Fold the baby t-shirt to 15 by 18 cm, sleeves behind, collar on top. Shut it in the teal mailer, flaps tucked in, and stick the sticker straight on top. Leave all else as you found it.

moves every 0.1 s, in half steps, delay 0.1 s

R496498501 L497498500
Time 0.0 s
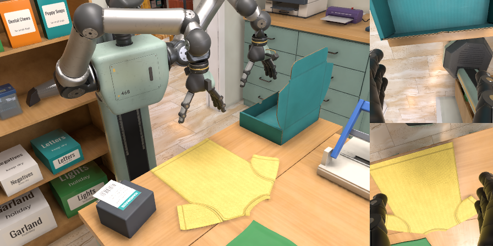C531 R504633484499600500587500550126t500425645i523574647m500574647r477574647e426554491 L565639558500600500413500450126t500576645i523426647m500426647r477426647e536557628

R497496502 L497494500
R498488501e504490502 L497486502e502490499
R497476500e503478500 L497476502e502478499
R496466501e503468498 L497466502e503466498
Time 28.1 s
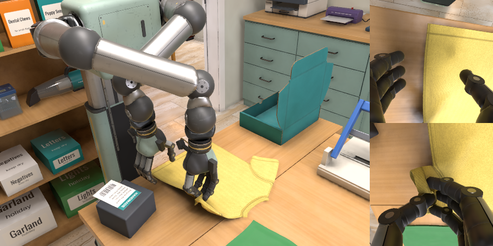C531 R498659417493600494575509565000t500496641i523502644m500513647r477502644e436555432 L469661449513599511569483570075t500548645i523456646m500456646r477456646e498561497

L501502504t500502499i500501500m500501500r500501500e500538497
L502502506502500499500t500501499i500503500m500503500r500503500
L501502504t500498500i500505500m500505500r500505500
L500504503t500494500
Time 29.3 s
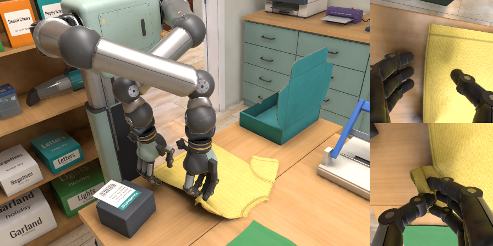C531 R498659417493600494575509565000t500496641i523502644m500513647r477502644e436554432 L469664449514598512568481570051t500537645i523468646m500468646r477468646e498567496

L502506503t500491499i500505500m500505500r500505500e501516502
L501504504t500499500i500501500m500501500r500501500
L498504504t500497500i500501500m500501500r500501500
L498506504t500501500i500498500m500498500r500498500
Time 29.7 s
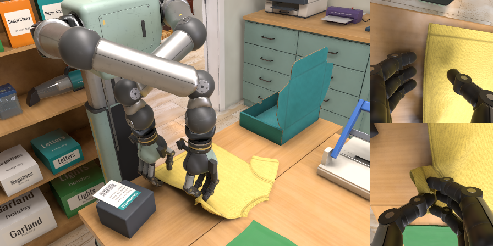C531 R498659417493600494575509565000t500496641i523502644m500513647r477502644e436555432 L470666449514598512568481570044t500532644i523471646m500471646r477471646e498570496

L500508503
L501508504
L501506504
L502506503
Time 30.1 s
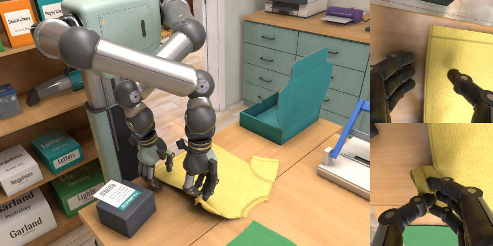C531 R498659417493600494575509565000t500496641i523502644m500513647r477502644e436555432 L470668449514598512568481570046t500533644i523469646m500469646r477469646e498571496

L501506502e500518503
L500508503e500520503
L501508504498500501500e503512500
R500498503 L501498504500500500500e498498501
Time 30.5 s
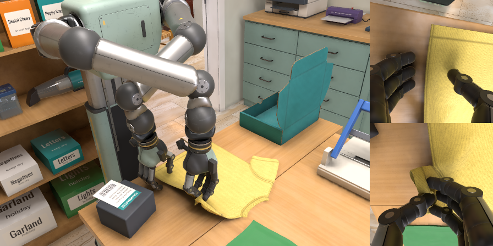C531 R498659417493600494575509565000t500496641i523502644m500513647r477502644e436555432 L470669449514598512568482571045t500533644i523470646m500470646r477469646e498573496

Li500499501
hold
L500498503
hold
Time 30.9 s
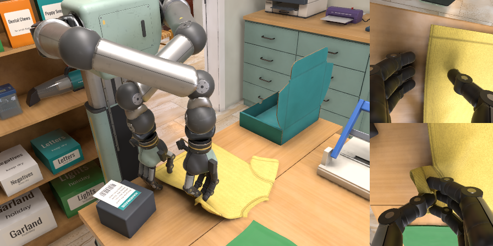C531 R498659417493600494575509565000t500496641i523502644m500513647r477502644e436555432 L470669449514598512568481571046t500533644i523469646m500469646r477469646e498573496

hold
R501494504 L501498504499496498500
R502488506498500501500 L502498503497492500500
R505484506497500502500 L501498502497492500500
R505482506497500502500 L502498503499492498500
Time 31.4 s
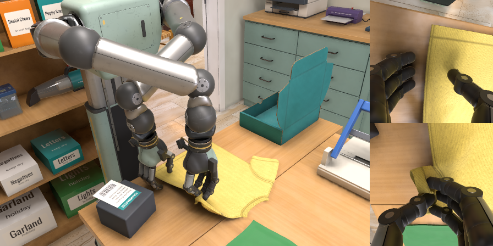C531 R498658418493600494575509565000t500496641i523502644m500513647r477502644e437554433 L470669449514598512566482573046t500533644i523469647m500469646r477469646e498573497

R505480506498502504500 L502498503499492498500
R503482508496502505500 L501498504499492498500
R503484508 L501500504499492498500
R502488506498500501500 L502500503499492498500e495498496
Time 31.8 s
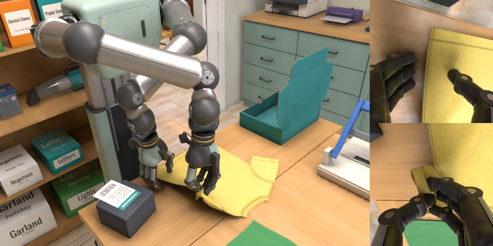C531 R499654418490599492576513564000t500496641i523502644m500513647r477502644e439552435 L470669449514598512561482577046t500533644i523469647m500469646r477469646e498573497

R501492504498500501500 Le495496496
L502498503499498498500i500499501
L504498505i500498501
L505500506e499490498
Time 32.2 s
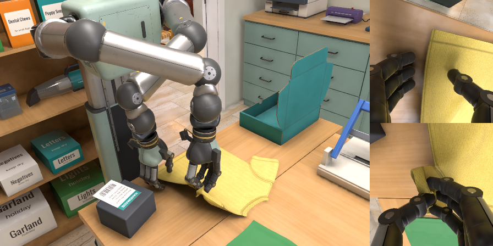C531 R500653419489599491576514564000t500496641i523502644m500513647r477502644e440552436 L470669449515598512558482579046t500533644i523470647m500469646r477469646e498573496

L505500506e498490497
L506500508e499490498
L506500508e502490499
L509502508502500499500e499494498
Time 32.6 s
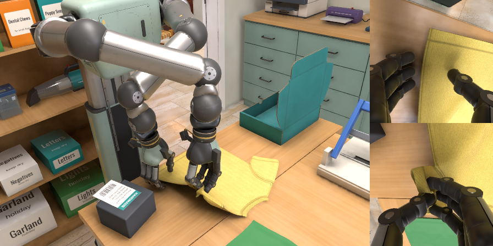C531 R500653419489599491575514564000t500496641i523502644m500513647r477502644e440551436 L471669450515598512558482579046t500533644i523468647m500469646r477469646e499570497

L507500510e499494498
L510500510i500501500e502490499
L508502511e503492500
L508502511i500502500e504490499
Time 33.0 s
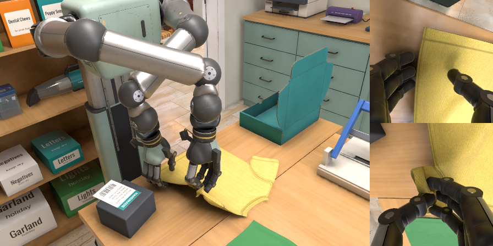C531 R500653419489599491576514564000t500496641i523502644m500513647r477502644e440551436 L473669451515598512558481579046t500533644i523468647m500469646r477469646e500568497

L510500513e506492501
L508500511e503492500
Le497494500
hold
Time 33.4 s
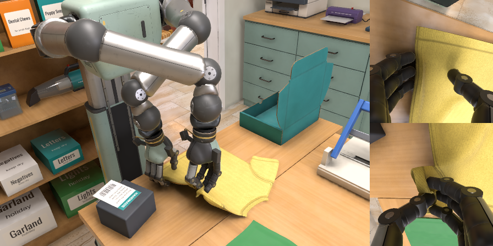C531 R500653419489599491575514564000t500496641i523502644m500513647r477502644e440552436 L474669453515598512558481579046t500533644i523469646m500469646r477469646e502565497

L501500504
hold
hold
L500500503498502501500t500499500i500502500m500501500r500501500
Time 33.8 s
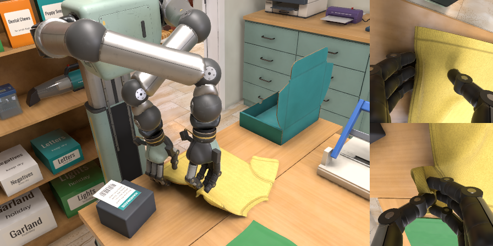C531 R500653419489599491575514564000t500496641i523502644m500513647r477502644e440552436 L474669453515598512558481579046t500533644i523469646m500469646r477469646e502565497

L498502501500506503500t500497500r500502500
L497502500498506504500t500486497i500507499m500507499r500507499
L498502501498506504500t500480495i500510498m500511498r500510498
L498500501496506505500t500473490i500515496m500516496r500515496
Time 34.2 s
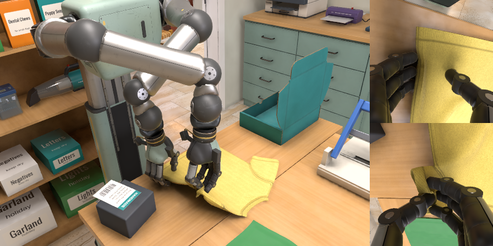C531 R500653419489599491575514564000t500496641i523502644m500513647r477502644e440552436 L474669452513599511561484577035t500526643i523474646m500473646r477473646e503565498

L497500500496504505500t500478491i500514497m500514497r500514497
L499500498495504506500t500489497i500509499m500509499r500509499
L500500500495506506500t500515508i500494504m500494504r500494504
L498500501495506506500t500520510i500492504r500492504
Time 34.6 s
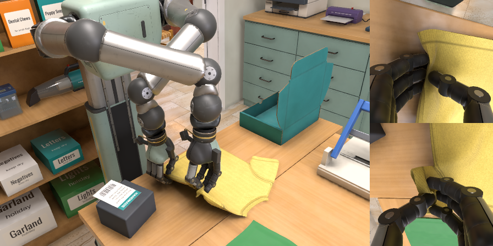C531 R500653419489599491575514564000t500496641i523502644m500513647r477502644e440552436 L474670451509599507565489575001t500505637i523487643m500486644r477487643e506565499

R500498503 L497500500493504508500t500515507i500495502m500495502r500495502
L498500501493504508500t500506502
L498500501494506509500t500499500i500501500m500502500r500502500
L498500501494506509500t500496499
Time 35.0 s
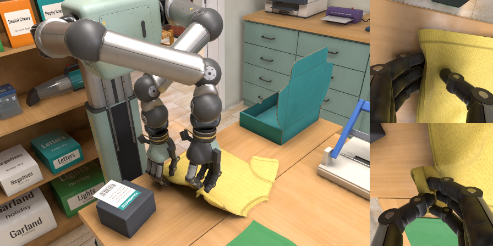C531 R500653419489599491575514564000t500496641i523502644m500513647r477502644e440552436 L473670451504600503568495573023t500521645i523481646m500480646r477480646e511565500

L497500500493504508500t500487495i500506498m500506498r500506498
L498500501494502505500t500480492i500510497m500510497r500510497
Lt500482492i500510497m500509497r500509497
Lt500491497i500506499r500505499
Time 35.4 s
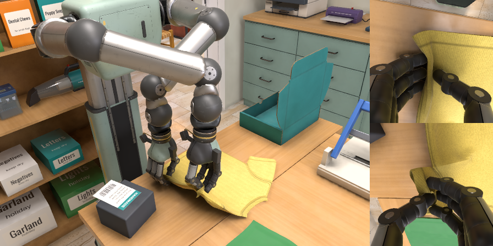C531 R500653419489599491575514564000t500496641i523502644m500513647r477502644e440552436 L473670450499600498570502571002t500508640i523488644m500488645r477488644e516565502

Lt500499501i500501501m500503500
Lt500502502i500498501m500502500r500499501
Lt500504503i500498502m500501501r500498502
Li500498501
Lt500504502r500498501
Lt500503502
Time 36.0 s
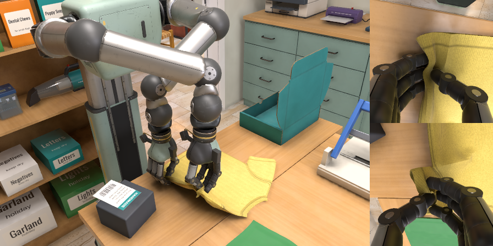C531 R500653419489599491575514564000t500496641i523502644m500513647r477502644e440552436 L473670450499600498570502571003t500509642i523489646m500488646r477488646e516565502

hold
Lt500503502i500499501
hold
hold
Lr500500501
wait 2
Lt500504501i500499500m500499501r500499500
L500498503m500498501
R501498504 L501496504500500503500t500505501i500498500r500498500
R504498505500498500500 L501496504t500503501i500501500m500501500r500501500
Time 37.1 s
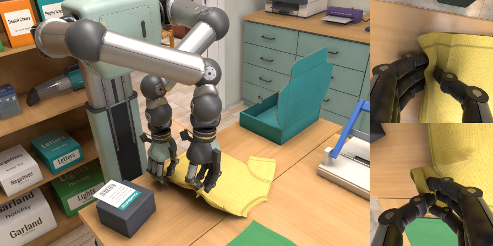C531 R500653419489599491575514564000t500496641i523502644m500513647r477502644e440552436 L473670450499600498570502571007t500512644i523487647m500487647r477487647e516565502

L502494503497500502500t500502501i500501500m500501500r500501500
R502498506 L500494503497502502500t500499501i500502500m500502500r500502500
R503498508 L501492504t500497499m500502499r500502499
R505498506500498500500 L501492504498500504500t500490496i500505498m500505498r500505498
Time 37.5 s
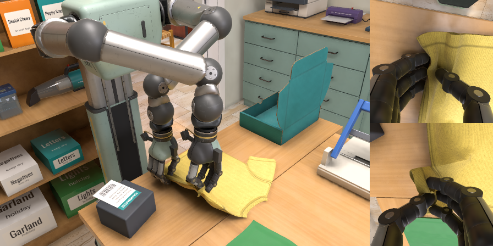C531 R500653419489599491575514565000t500496641i523502644m500513647r477502644e440552436 L473669451497600497570504571009t500514645i523488647m500488647r477487647e518565503

R505498506 L501490504t500485493i500508497m500508497r500508497
R506498508500498500500 L502490506496500505500t500486493m500508497
R508498511498498501500 L503488508492500506500t500489495i500505498m500507498r500505498
R511498512496498505500 L504486509489502508500r500503499
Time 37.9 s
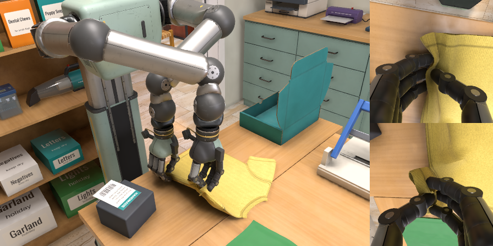C531 R502653420489599491574514566000t500496641i523502644m500513647r477502644e442552437 L473668451494600496570507571000t500507642i523494644m500490646r477494644e521564505

R514500515495498506500 L507482510487502510500
R516502518495498506500 L510482513486502511500m500509497r500502500
R516504518495498506500 L510482513486502511500i500501500m500510497
R518504517496498505500 L510486513487502512500t500491496e544498535
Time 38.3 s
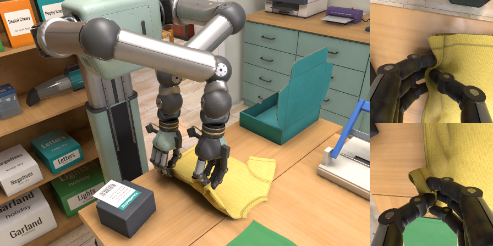C531 R505653422486598488572519566000t500496641i523502644m500513647r477502644e447553442 L475664452487598486570519569000t500506642i523496643m500489646r477496644e531563511

R516504515496498505500 L508490511487502512500i500501500
R515504516495498506500 L508494511486502511500i500501500
R515506516 L508498514487500510500t500490495m500511496r500502499
R515508516495498504500 L508500514488500511500i500501500
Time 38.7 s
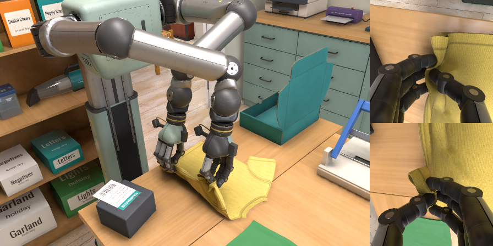C531 R509655426481597484570525567000t500496641i523502644m500513647r477502644e456556450 L477662455478594475569533564000t500505642i523497643m500488647r477496644e543565521

R512512513 L508502511490502510500
R512514513497500502500 L507502510489502508500i500501500
R511514512496500505500 L507502510489500508500
R511516514 L507504510490500507500
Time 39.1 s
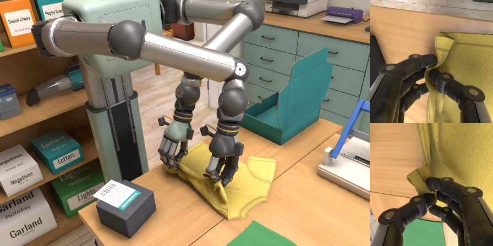C531 R512657428479596482569528567000t500496641i523502644m500513647r477502644e460559454 L479663457472591468567542561000t500505642i523498643m500488647r477497643e548567527

R511516514497500502500 L507504510490500507500
R510516510497498502500 L506504508490500507500
R507516510497498502500 L504506509493502508500
R507514510 L504508509492502506500
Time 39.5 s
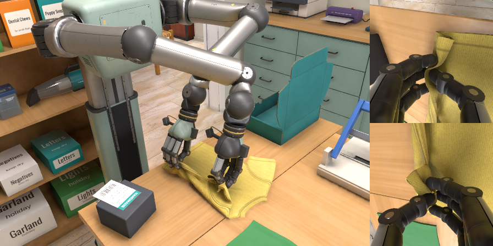C531 R515661431476595480568531567000t500496641i523502644m500513647r477502644e465565462 L481664458467586462564550558000t500505642i523498643m500488647r477497643e553571535

R504514509498500501500 L503508508494500505500
R503512508498500501500 L502508506494500505500
R500510507498500501500e514522529 L502506503495502504500
R500506507e511514522 L501504504497502502500
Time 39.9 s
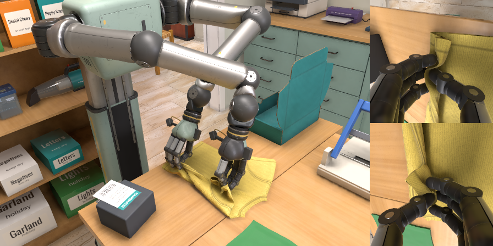C531 R518664432475594479567533566000t500496641i523502644m500513647r477502644e469570468 L482666460463583458562556555000t500505642i523498643m500488647r477497643e556575540

R498502504e507510512
Re505508506
hold
hold
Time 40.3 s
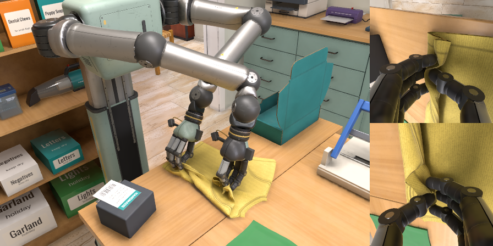C531 R519665433474594478567534566000t500496641i523502644m500513647r477502644e470571470 L483666460462582457562557553000t500505642i523498643m500488647r477497643e557576542

hold
hold
R491498502
R490498500 L494498499
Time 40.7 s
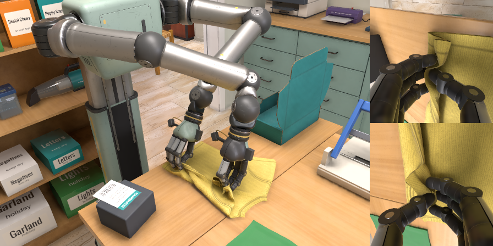C531 R518666433474594478567534566000t500496641i523502644m500513647r477502644e470571470 L482666460462582457562557553000t500505642i523498643m500488647r477497643e557576542

R490498500
hold
hold
hold
R489500498 L496500498502498499500
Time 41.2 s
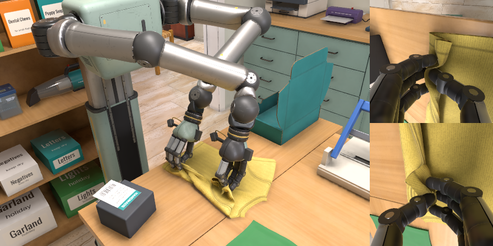C531 R518666433474594478567534566000t500496641i523502644m500513647r477502644e469570469 L482666460462582457562557553000t500505642i523498643m500488647r477497643e556576541

R485502494502500499500 L491502494
R484502492503500498500 L490504493504500499500
R484502492504500495500 L490504493506500498500
R486502495 L491500494505498496500
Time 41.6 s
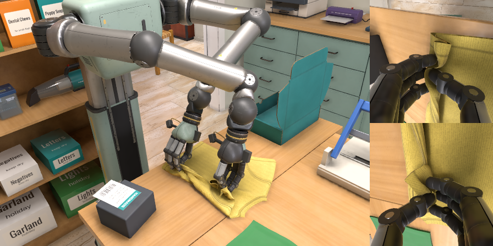C531 R516666432475595479567532567000t500496641i523502644m500513647r477502644e468569466 L481667459462583458562556555000t500505642i523498643m500488647r477497643e555576539

R486502495503500498500 L492500496
R490500497503500498500 L493502498503500498500
R492500496502500496500 L493502498505500496500
R492500499502500496500 L496500498505498496500
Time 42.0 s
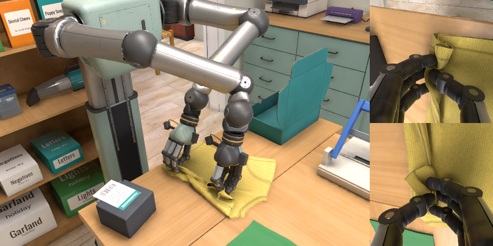C531 R515667430478596481568529567000t500496641i523502644m500513647r477502644e465567460 L480668458464585461563553557000t500505642i523498643m500488647r477497643e553576536

R492498499504500495500 L496500498505498496500r500501500
R494498499504500495500t500505499i500502501m500490497r500501501 L497498500505500496500t500494497i500499501m500509497r500499501
R496498501505500494500t500497502i500506502m500495499r500506502 L497498500506500495500t500502500i500494502m500505498r500495502
R496498501505500494500t500490503i500510503m500499499r500510503 L497498500507500492500t500508503i500490503m500500499r500491503
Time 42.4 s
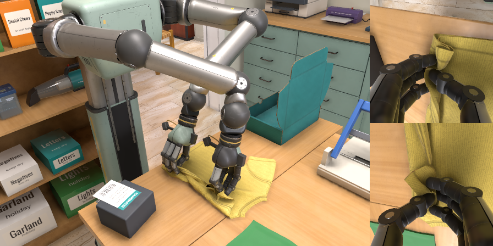C531 R514667430481597483569525568000t500496642i523502644m500513647r477502644e462565456 L479668457467587464564549559000t500505642i523498644m500488647r477497644e552574533

R494498499505500494500t500492503i500506502m500497499r500506502 L497498500508500491500i500493502m500501499r500493502e482478473
R496500501506500495500t500489502i500507501m500501499r500507501 L498496501510498493500t500510503i500493502m500497500r500493502
R496498501506500495500t500496501i500502500m500501500r500502500 L498498501508498491500t500505501i500497501m500499501r500497501
R497496502505500494500t500495500i500505500m500504500r500505500 L498498501507500492500t500505500i500495500m500496500r500495500
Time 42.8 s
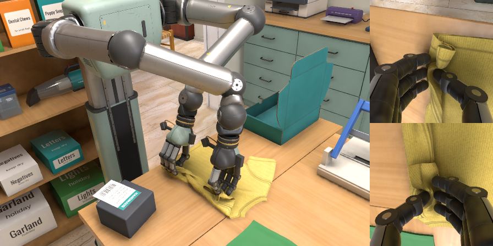C531 R514667430485598488570519569005t500488645i523510646m500511647r477510646e458564451 L479668457471591469566542563006t500512645i523489646m500488646r477489646e548571528

R497496502505500494500t500499500i500502500m500502500r500502500 L500498503507500492500t500501500i500498500m500499500r500499500
R498496501505500494500t500496500i500505500m500505500r500505500 L500496503507500492500t500503500i500496500m500496500r500496500
R498498501505500494500t500498500i500502500m500502500r500502500 L500496503508500494500t500501500i500499500m500499500r500499500
R498498504504500495500t500495500i500504500m500504500r500504500 L500496503508500494500t500504500i500496500m500496500r500495500
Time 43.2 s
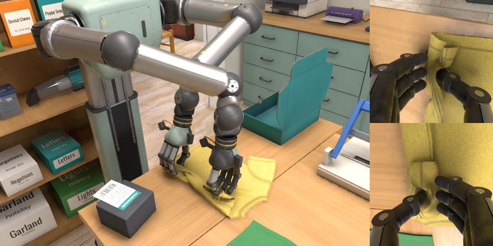C531 R514667430490599492571513569012t500484645i523514646m500514647r477514646e455563447 L480667458477594474568535565013t500516645i523486647m500486647r477486647e545568524

R498498504504500495500t500498500i500501500m500501500r500501500 L502496503508500491500t500501500i500499500m500499500r500499500
R500496503505500494500t500495500i500504500m500504500r500504500 L504496505508498491500t500504500i500496500m500496500r500496500
R500496503505500494500t500494500i500506500m500506500r500506500 L504496505507498492500t500505500i500495500m500495500r500495500
L501496504
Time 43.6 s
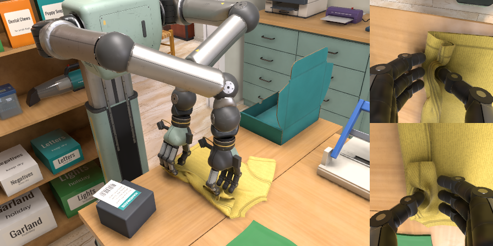C531 R515667430494600495571508570019t500481645i523517646m500517647r477517646e452563444 L480667458482596480569527567018t500519645i523483647m500483647r477483647e541566520

hold
hold
hold
hold
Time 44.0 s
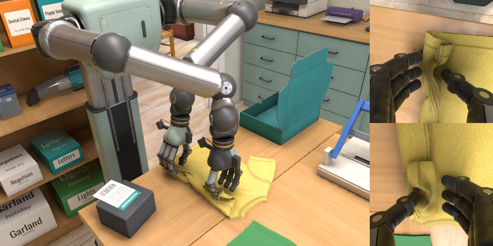C531 R515667430495600496571506570030t500476645i523523646m500523647r477523646e451562443 L481667459484597481569525568027t500523645i523479647m500478647r477478647e540565519

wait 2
R498500501 L500500503
hold
R500498503
hold
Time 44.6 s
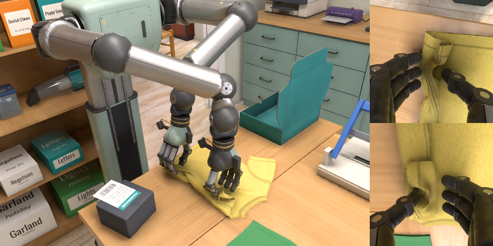C531 R515667430495600496571506570030t500475645i523523646m500523647r477523646e451563443 L481667459484597481569525568027t500523645i523478647m500478647r477478647e541565519

hold
R497498502502500496500 L497498502505500496500
R498498504505500494500e489496488 L497498502510500493500
R500500503505500494500 L497498502510500490500
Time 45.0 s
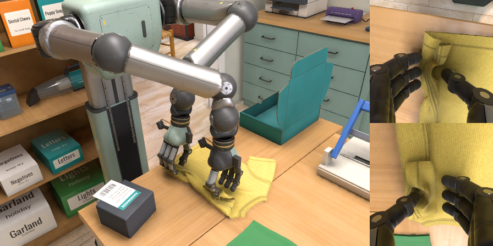C531 R515667431497600498571504570030t500475645i523523646m500523647r477523646e449562442 L481667459485598484570522568027t500523645i523478647m500478647r477478647e538564517

R501500504505500494500 L495498504510500490500
R500500507505500494500 L496496505510500493500
R502498506505500494500 L496496505510500493500
R503498508507500492500 L498498504510500490500
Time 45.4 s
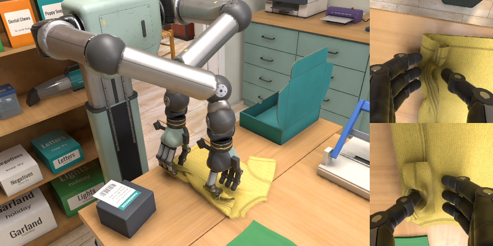C531 R515667431501600501572499570030t500475645i523523646m500523647r477523646e447562440 L480667460491599490571513569027t500523645i523478647m500478647r477478647e534563514

R503498508505500494500 L498500504511502492500
R503500508504500495500 L499500506506502495500
R506500511 L502498509504500495500
R510498513 L506498508
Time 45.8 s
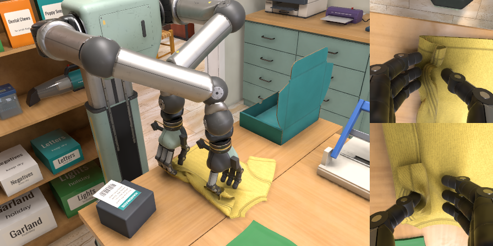C531 R517667432506600505571492570030t500475645i523523646m500523647r477523646e445563438 L480667460496600498572505569027t500523645i523478647m500478647r477478647e529562510

R511498514 L507498510502500496500
R511498514500500497500 L510500513504500495500
R511498514 L508500511
R510498513502500499500 L510498510503500498500
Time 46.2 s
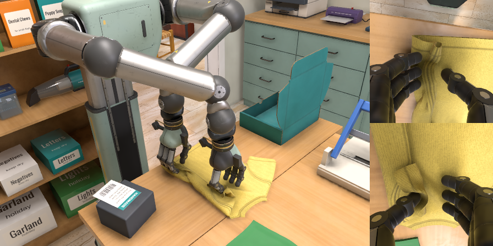C531 R519667435507600506571491570030t500475645i523523646m500523647r477523646e446563439 L482667462499600500572501570027t500523645i523478647m500478647r477478647e528561509

R511498514502500499500 L511498512503500498500
R511498514 L511500512502500496500
R511498514 L510500513502500496500
R512498513502500499500 L508498511
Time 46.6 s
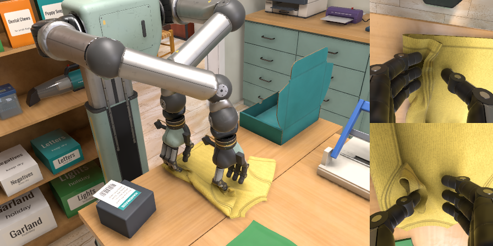C531 R522667438508599506571490570030t500475645i523523646m500523647r477523646e448564440 L484667464501600502572498570027t500523645i523478647m500478647r477478647e529561510

R512498513 L508498511
R511500514 L508500511
R510500513 L508500511
R510498513 L508498511
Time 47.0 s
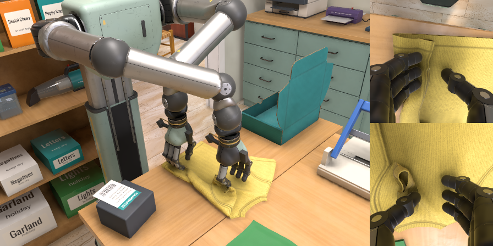C531 R525667440508599507571489570030t500475645i523523646m500523647r477523646e450565442 L487667466502600502572497570027t500523645i523478647m500478647r477478647e530561511

R510498513 L507498510e502494503
R510498513 L507498510
R510498513 L508498511
R511500514 L508500511
